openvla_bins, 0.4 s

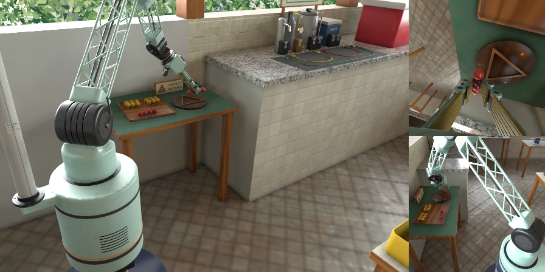R -57 -276 1918, 57 60 56, -51 -28 82, 26. Base. Camera 1539, 3 -88 -48

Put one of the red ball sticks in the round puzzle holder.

104 144 162 125 123 125 0 128 128 128
